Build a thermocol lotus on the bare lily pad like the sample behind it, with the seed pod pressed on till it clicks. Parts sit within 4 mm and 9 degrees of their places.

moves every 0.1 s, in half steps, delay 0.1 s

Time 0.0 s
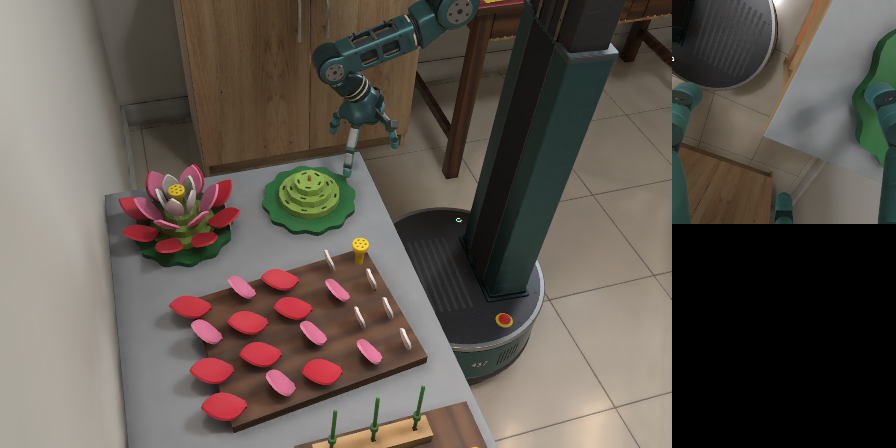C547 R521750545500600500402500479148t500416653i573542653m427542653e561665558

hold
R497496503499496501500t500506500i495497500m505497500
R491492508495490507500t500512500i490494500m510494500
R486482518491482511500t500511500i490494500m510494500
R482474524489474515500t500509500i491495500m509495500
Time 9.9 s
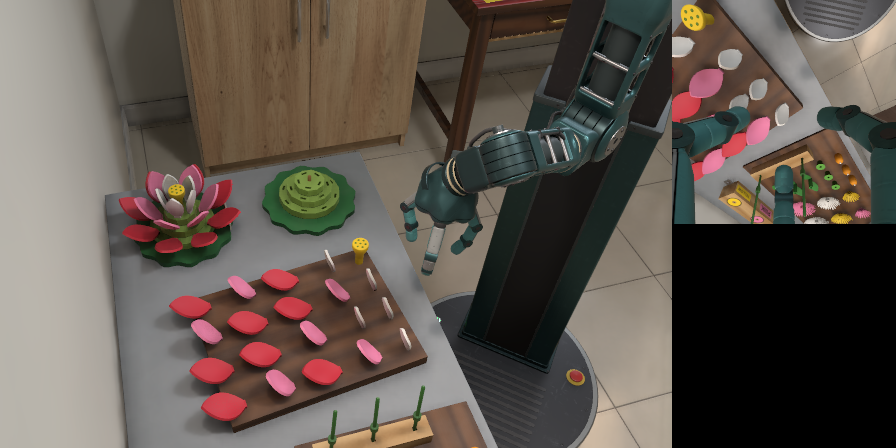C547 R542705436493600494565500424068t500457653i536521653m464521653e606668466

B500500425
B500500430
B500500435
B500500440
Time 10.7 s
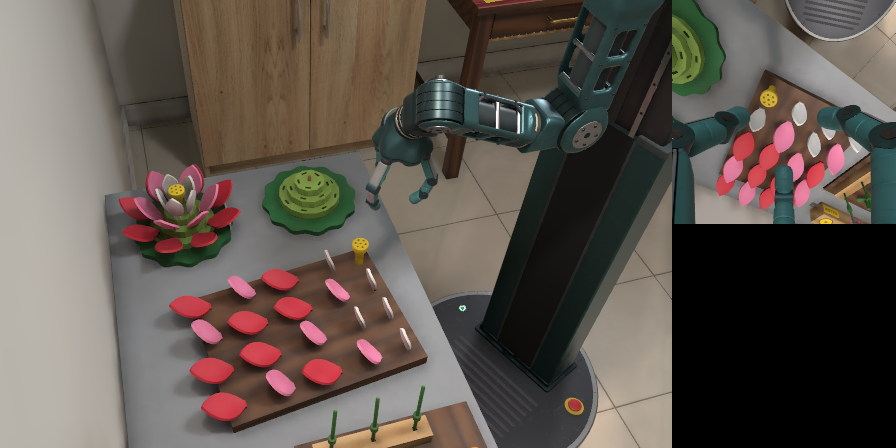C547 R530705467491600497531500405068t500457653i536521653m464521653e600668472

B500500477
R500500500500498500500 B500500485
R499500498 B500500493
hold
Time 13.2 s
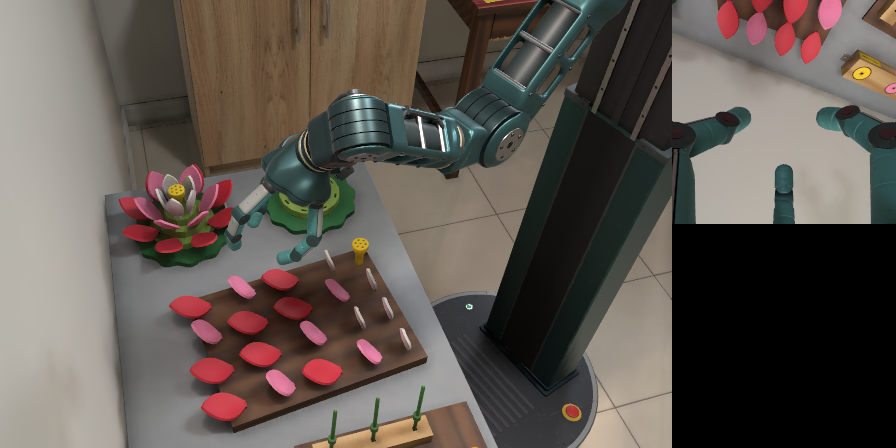C547 R475670401451583474522483404066t500458653i536521653m464521653e554643435

R445470428494502508500
R455476438496500506500
R463482449496500506500
R470488462
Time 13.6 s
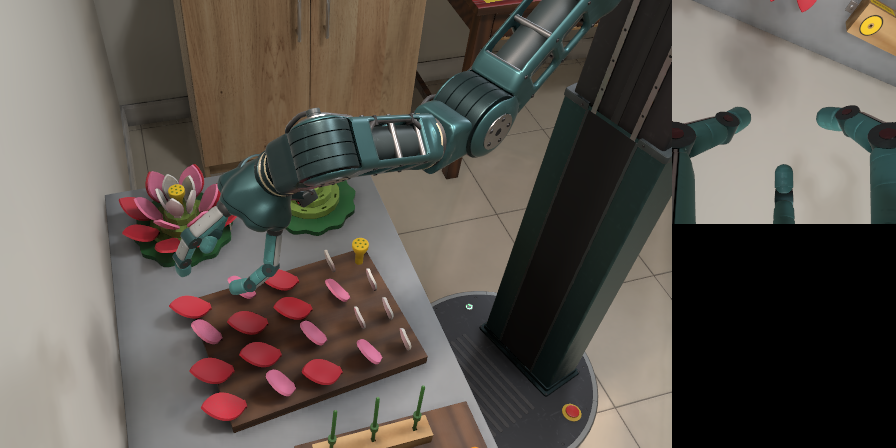C547 R464664386446580472522481404066t500458653i536521653m464521653e546629426

R481494475497500503500
R488498485
R495502493
hold
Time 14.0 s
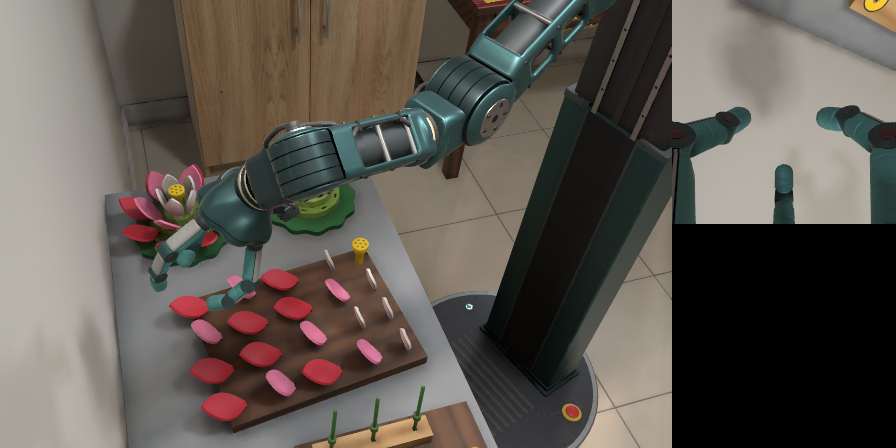C547 R460663380445578471522480405066t500458653i536521653m464521653e544624423

hold
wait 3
R498500501
hold
hold
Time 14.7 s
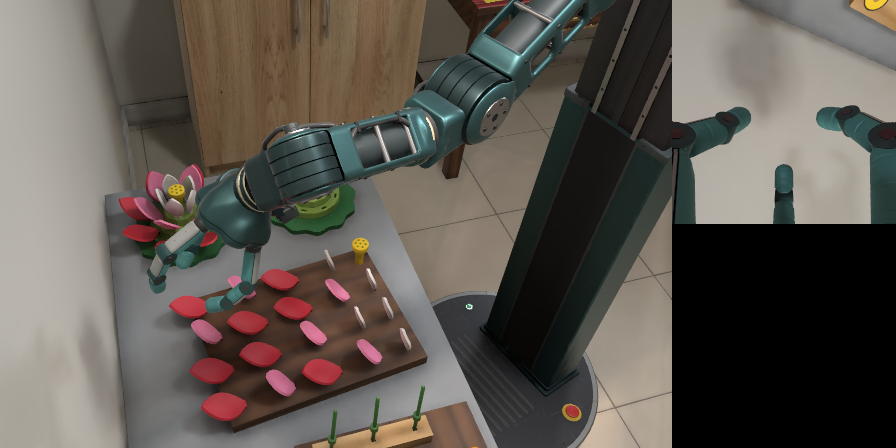C547 R459663380445578471522480405066t500458653i536521653m464521653e544624424

hold
R500500500
R500508500e500508500
R500518500e500518500
R500526500e500528500
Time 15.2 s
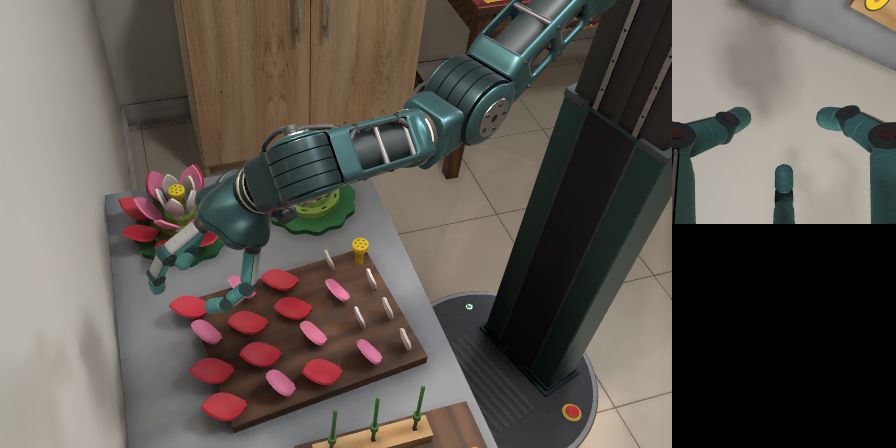C547 R459665381445578471522480405066t500458653i536521653m464521653e544626424

R500532500e500536500
R500540500e500542500
R500550500e502544499
R500554500e502544499
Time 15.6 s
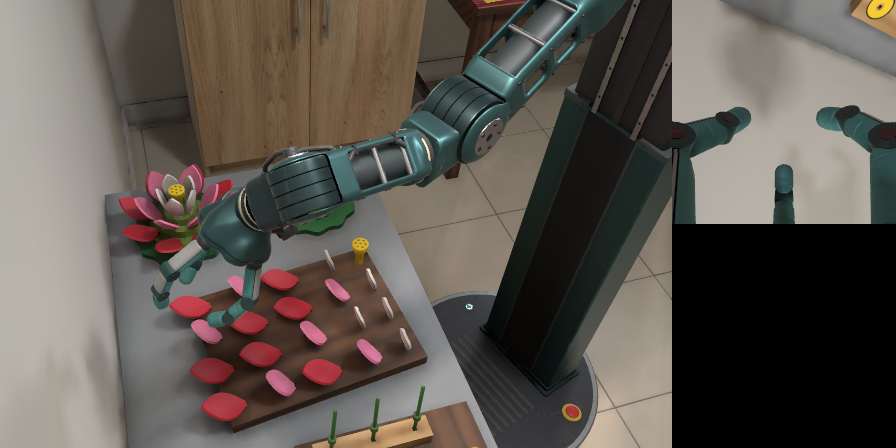C547 R459674381445578471522480405066t500458653i536521653m464521653e544635424

R500546500e502542499
R500542500e500542500
R500542500e500542500
R501542502e500542500
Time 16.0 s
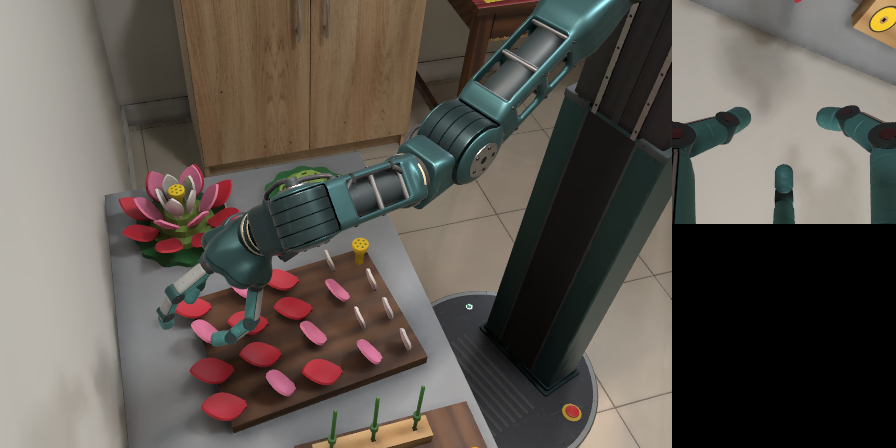C547 R459684380445578471522480405066t500458653i536521653m464521653e544644424

R500538500e500540500
R500540500e500540500
R500540500e500540500
R500538500e500540500
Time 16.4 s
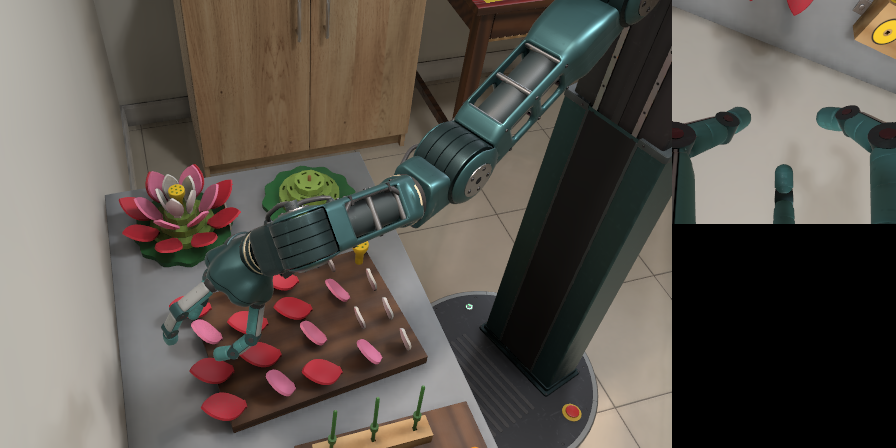C547 R459693381445578471522480405066t500458653i536521653m464521653e544653424

R500540500e500540500
R500538500e500540500
R500540500e500540500
R500538500e500540500
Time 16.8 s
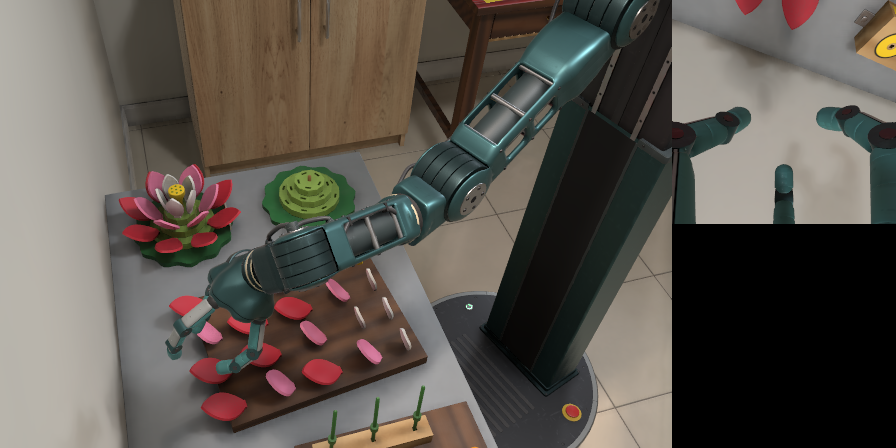C547 R459702381445578471522480405066t500458653i536521653m464521653e544662424

R500540500e500540500
R500538500e500540500
R500538500e500540500
R500542500e500542500
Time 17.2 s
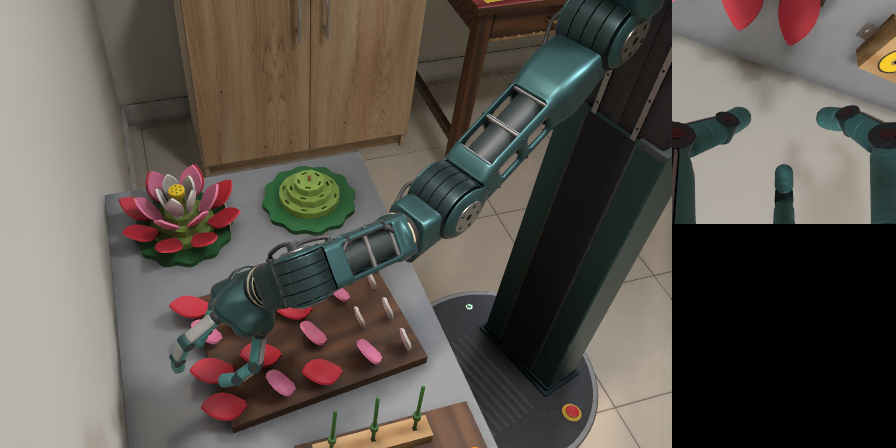C547 R459711381445578471522480405066t500458653i536521653m464521653e544671424

R500544500e500542500
R500540500e500542500
R500540500e500542500
R500540500e500542500
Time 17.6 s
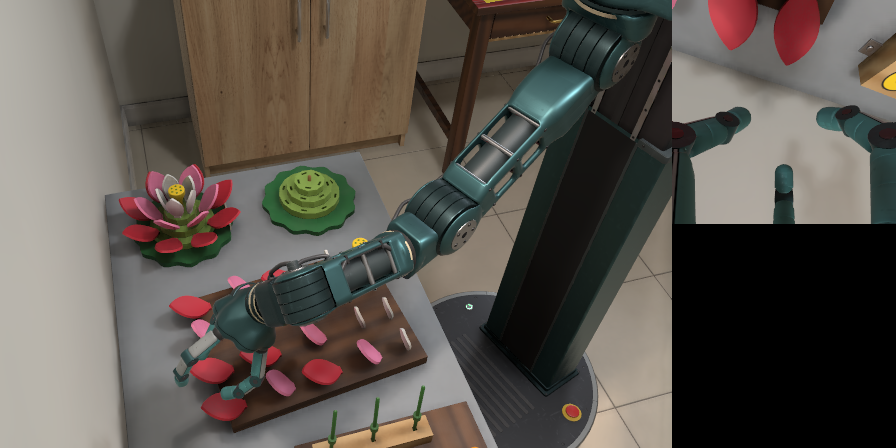C547 R459720380445578471522480405066t500458653i536521653m464521653e544680424

R500540500e500542500
R500536500e500542500
R500530500e499538498
R500520500e500526500
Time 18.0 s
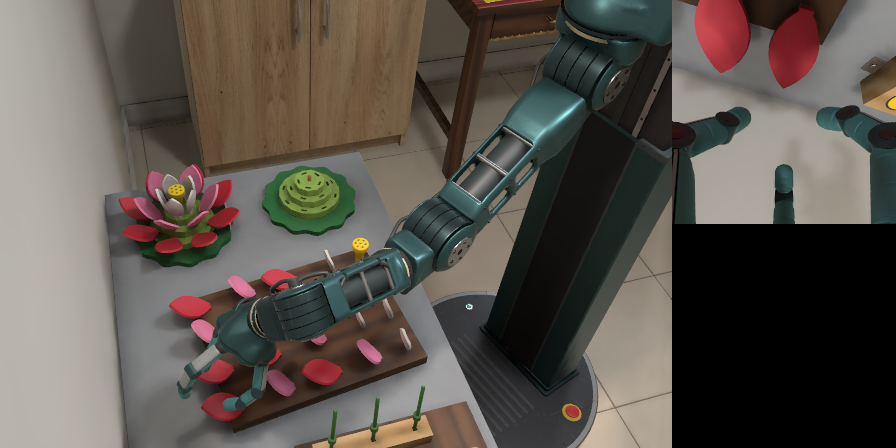C547 R459728380445578471522480405066t500458653i536521653m464521653e544689424

R500510500e500512500
hold
R501502502
hold
hold
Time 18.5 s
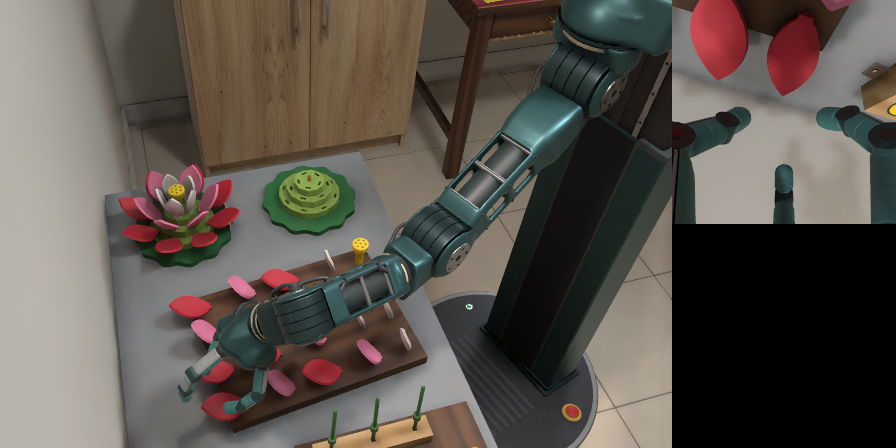C547 R459730381445578471522480405066t500458653i536521653m464521653e544691424

hold
R500510500
R502522499501502502500
R502538499
R502550499
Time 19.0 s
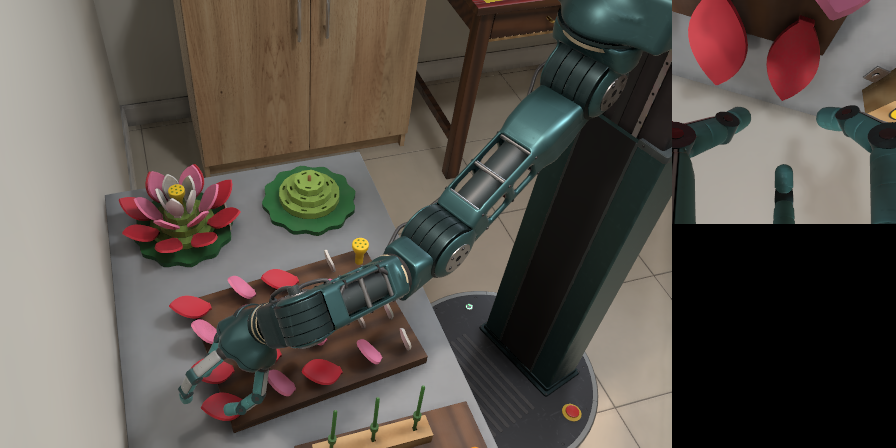C547 R459733381444578471522480404066t500458653i536521653m464521653e545692424

R503550501
R503542501
R501528502
R500518500
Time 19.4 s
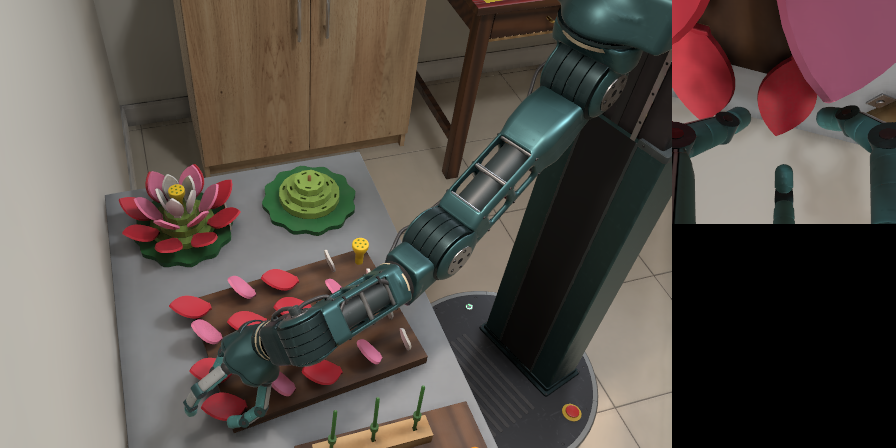C547 R460743381444578472522480404066t500458653i536521653m464521653e545693424

hold
R500502500
hold
hold
Rt500506500i495497500m505497500
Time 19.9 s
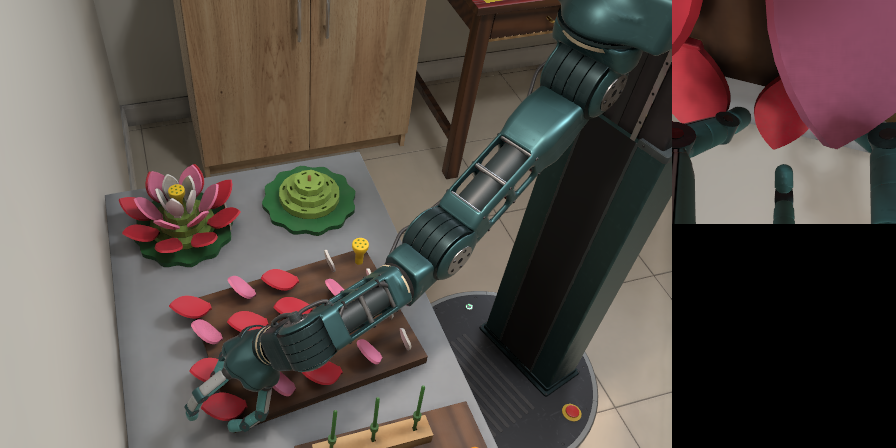C547 R460744381444578471522480404066t500458653i536521653m464521653e545693424

hold
Rt500506500i495497500m505497500
Rt500503499i497498499m503498499
Rt500505498i492496498m506497498
